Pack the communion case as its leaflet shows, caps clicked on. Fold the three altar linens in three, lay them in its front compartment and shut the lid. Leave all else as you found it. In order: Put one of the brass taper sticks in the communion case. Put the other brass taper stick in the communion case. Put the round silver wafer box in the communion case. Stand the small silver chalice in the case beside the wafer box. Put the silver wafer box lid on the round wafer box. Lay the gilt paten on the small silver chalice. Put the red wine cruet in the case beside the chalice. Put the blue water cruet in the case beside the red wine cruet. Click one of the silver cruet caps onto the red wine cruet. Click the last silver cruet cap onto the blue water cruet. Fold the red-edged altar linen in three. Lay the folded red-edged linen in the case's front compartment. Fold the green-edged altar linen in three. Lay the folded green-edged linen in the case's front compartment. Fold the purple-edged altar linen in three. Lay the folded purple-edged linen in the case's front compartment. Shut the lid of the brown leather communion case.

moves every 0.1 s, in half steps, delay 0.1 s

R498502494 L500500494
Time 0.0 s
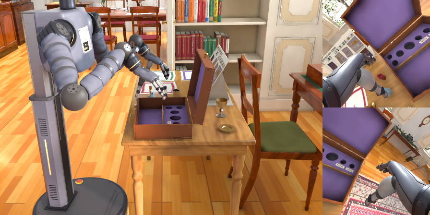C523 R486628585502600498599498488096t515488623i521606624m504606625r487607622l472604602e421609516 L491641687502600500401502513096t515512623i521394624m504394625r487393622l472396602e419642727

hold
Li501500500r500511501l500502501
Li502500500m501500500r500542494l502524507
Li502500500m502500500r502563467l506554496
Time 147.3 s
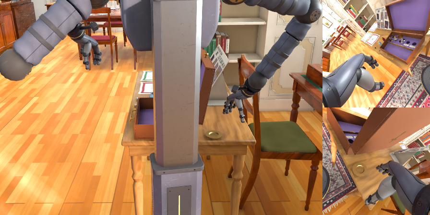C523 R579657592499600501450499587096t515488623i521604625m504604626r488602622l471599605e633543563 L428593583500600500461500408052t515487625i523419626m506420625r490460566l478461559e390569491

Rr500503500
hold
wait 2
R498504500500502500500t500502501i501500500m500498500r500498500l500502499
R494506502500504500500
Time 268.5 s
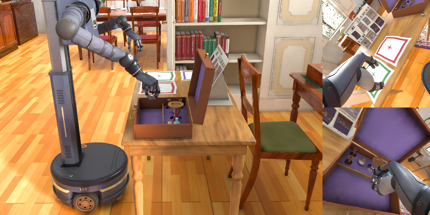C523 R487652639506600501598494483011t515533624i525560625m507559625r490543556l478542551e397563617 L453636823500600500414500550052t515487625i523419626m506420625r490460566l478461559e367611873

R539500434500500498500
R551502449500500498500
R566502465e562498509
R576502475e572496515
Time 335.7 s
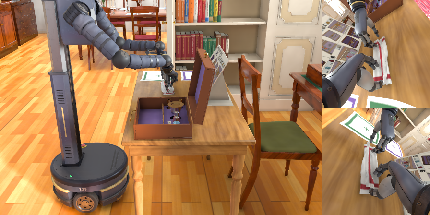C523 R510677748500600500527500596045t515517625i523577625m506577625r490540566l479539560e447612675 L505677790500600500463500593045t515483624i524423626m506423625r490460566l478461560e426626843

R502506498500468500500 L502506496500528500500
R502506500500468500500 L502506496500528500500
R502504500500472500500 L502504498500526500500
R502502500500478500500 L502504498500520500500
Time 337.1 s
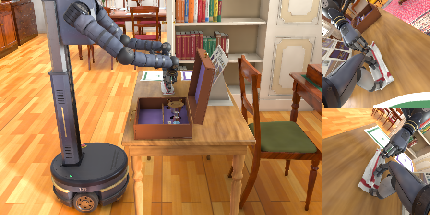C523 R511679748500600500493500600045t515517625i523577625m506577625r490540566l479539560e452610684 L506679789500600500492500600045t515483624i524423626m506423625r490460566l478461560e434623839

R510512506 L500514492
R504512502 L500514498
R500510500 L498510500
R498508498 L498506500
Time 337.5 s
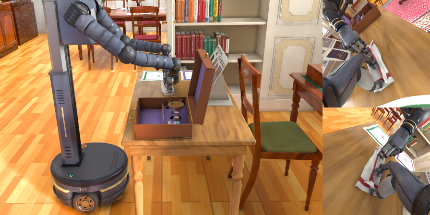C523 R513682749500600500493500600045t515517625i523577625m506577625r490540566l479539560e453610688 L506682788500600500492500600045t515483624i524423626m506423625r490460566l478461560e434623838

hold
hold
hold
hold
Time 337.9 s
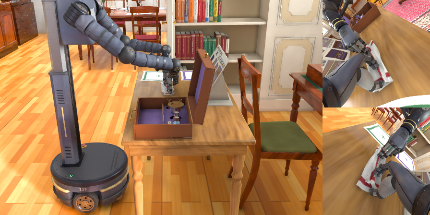C523 R513682749500600500493500600045t515517625i523577625m506577625r490540566l479539560e453610688 L506682788500600500492500600045t515483624i524423626m506423625r490460566l478461560e434623837

R500502500 L500502500
R500506500 L500506500
R500508500 L500508498
R500506500 L500508500
R500506500 L500508500
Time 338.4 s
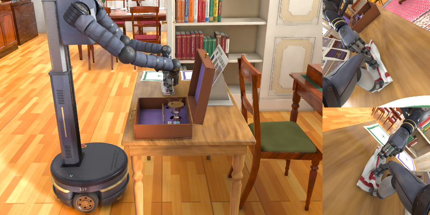C523 R513683749500600501493499600045t515517625i523577625m506577625r490540566l479539560e453611689 L506683788500600500492500600045t515483624i524423626m506423625r490460566l478461560e434623837

hold
R500508500
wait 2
Ri501501500
hold
Li499499500
Rm500501501
Rt500501499
Lm500499501
R500508500t500505500i500496500m500495500 L500508500t500494500i500505500m500504500
R500508502 L500508498m500505500
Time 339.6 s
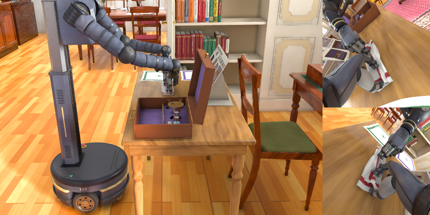C523 R513683749500600501493499600043t515517624i524576625m506576625r490540566l479539560e453611689 L506683788500600500492500600045t515484624i523423625m506424625r490460566l478461560e434623837

R500508504i500496500m500495500 L500508496m500505500
R500508504t500504500i500496500m500495500 L500508496t500495500i500505500m500505500
R500508504t500504500i500496500m500495500 L500508496i500505500m500505500
R500508502t500505500i500496500m500495500 L500508496t501495500i500505500m500505500
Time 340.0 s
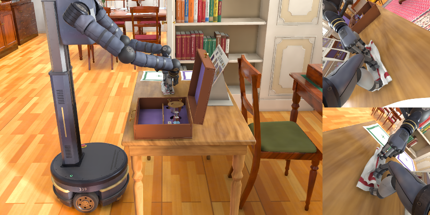C523 R513683750500600501493499600034t515521624i524571625m506570625r490540566l479539560e453611690 L506683787500600500492500600035t514480625i523429625m506430625r490460566l478461560e434623836

R500508502t500505500i500496500m500495500 L500508496t501494500i500505500m500505500
R500508504t500505500i500496500m500495500 L500508496i500505500m500505500
R498510504t500505500i500496500m500495500 L500508496t500494500i500506500m500505500
R498510504t500506500i500496500m500495500 L500508496t500493500i500506500m500505500
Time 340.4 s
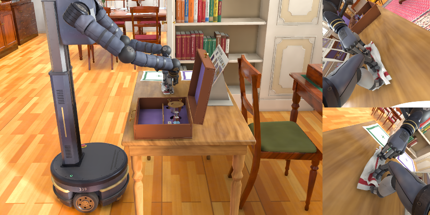C523 R513683751500600501493499600025t515525625i524566625m507564625r490540566l479539560e453610691 L506683785500600500492500600026t515476625i523434626m506436625r490460566l478461560e435624835

R498510504t500506500i500496500m500495500 L500508496t500493500i500506500m500505500
R500510504t500506500i500496500m500495500 L502508496t500493500i500506500m500506500
R500510504t500506500i500496501m500495500 L502510496t501493499i500507499m500506499
R498510504t500507500i500496501m500494500 L500510496t501492499i500507499m500506499
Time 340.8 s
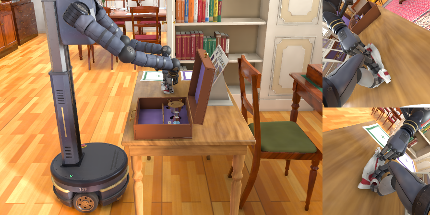C523 R512683753500600501493499600015t515530625i524561625m507559626r490540566l479539560e453610692 L506683784500600500492500600014t514470625i524441626m506442626r490460566l478461560e435623835

R498510502t501507500i500495500m500494500 L500508496t501496499i500507499m500506499
R498512502t501508499i500494499m500494499 L500508494i500506500m500505500
R498512504t501504499i500493500m499493499 L500508494i500506499m500505500
R498510504m499499499 L500508496t500498500i500506499m500505500
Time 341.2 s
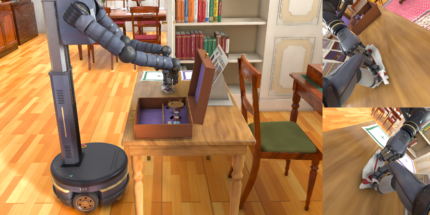C523 R512683754500600501493499600006t515533626i524555626m507554626r490540566l479539560e453610692 L506683783500600500492500600006t515468625i524447626m506448625r490460566l478461560e435624834

Ri499493499 L500508496t501495499i499502499m500501499
Rt501508498i499497499m500497499 Lt501489497i498504498m499502498r500500499l501500499
Rt501513497i499496498m500494498r500500498l500500498 Lt501483496i498506498m499505498r500500497l501500497
Rt502516495i498495497m500493497r500500497 Lm499505498
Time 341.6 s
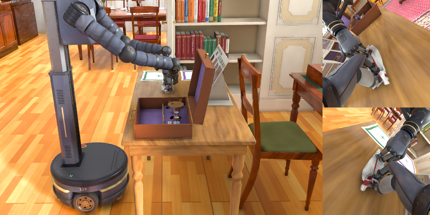C523 R512683754500600501493500600002t515534625i524550626m506552626r490540566l479539560e453610693 L506683782500600500492500600003t514469625i523451625m506451625r490460565l479461559e435624834

R498510500i499496498r500500497l501500497 L500510502t502484496r500500497l501500497
Rr500500497 Li498506498r500500497l501499497
Rr500500497l501501497 Lm500505498
Rr500500497 Lr500500497l500500498
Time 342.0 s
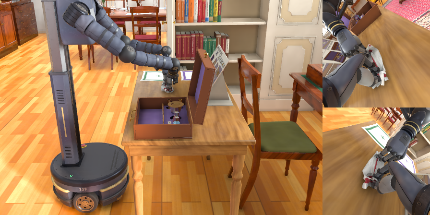C523 R512683754501600501493499600001t515535625i524550625m507552625r490540562l479539556e453610693 L506683782500600500492500600002t514468625i524451625m506451625r490460561l479461555e435624834

Rr500500497l500500498 Ll500500498
Rr500501497l500500498 Lr500499497l500500498
Rl500500498 Ll500499498
Rr500501498l500501498 L500508502
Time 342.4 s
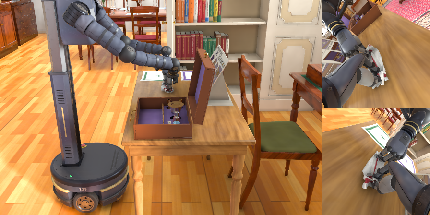C523 R512683754500600501493499600001t515535625i524550625m507552625r490541558l479540553e453610693 L506683782500600500492500600002t514468625i524451625m506452625r490459558l479460552e435624834

R500506498r500501498 L500506502r499499499l500499499
R500500498l500501499 L500500502l500499499
R498494500r500501499l500501499 L498494502r500499499
R498484500r499502499 L498484502r500499499
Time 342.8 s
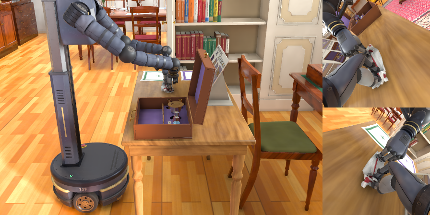C523 R512683754500600500493500600000t515536624i524550625m507552625r490542556l478541551e453611692 L506683782500600500492500600001t514467625i524451625m506451625r490458556l478459551e435624834

R498476500t501513496 L500474500
R498470500 L498470500t502485496
R496468500 L496468500r500499500
R494466498 L494466500
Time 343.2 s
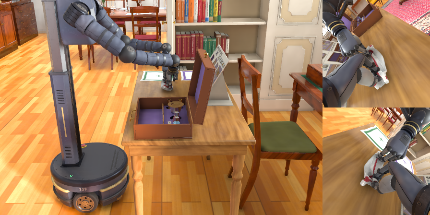C523 R512676754500600500493500600000t515536624i524550625m507552625r490543556l478542551e453610688 L505676782500600500492500600000t514466625i524451625m506451626r490457556l478459551e435623836

R490466500 L492466500m500506497
R490468498 L490468500i498507497
R490470500 L488470498
R492474500 L490476500
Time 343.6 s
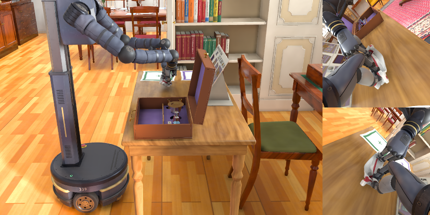C523 R510669754500600500493500600000t515536624i524550625m507552625r490543556l478542551e453609683 L503669782500600500492500600000t515466625i524450626m507451626r490457556l478459551e434623839

R494480500 L492482500
R496486498 L496486500
R498490500 L498490500
R498494500 L498494500
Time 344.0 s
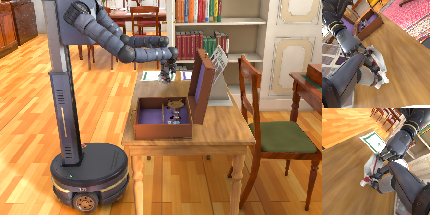C523 R509666754500600500493500600000t515536624i524551625m507552625r490543556l478542551e453608681 L502666782500600500492500600000t515466625i524450626m507451626r490457556l478459551e434622840

hold
hold
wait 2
R498498496 L498498496
R496494492500498500500 L496494490
